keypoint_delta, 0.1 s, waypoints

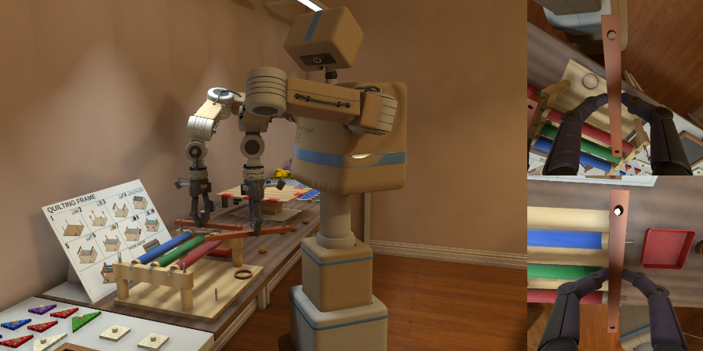R -213 397 1352, 2 100 -1, 37 0 93, 13, tips 0 -15 145, 0 15 145. L -34 364 1150, 0 100 0, 22 0 -97, 13, tips 0 14 145, 0 -15 146. Base. Camera 548, -1 18 98, 100 3 0

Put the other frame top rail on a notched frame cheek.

R500506503505500510496500486t500528484i500460473 L499500500499500513505500488t500473485i500542472 B500500500
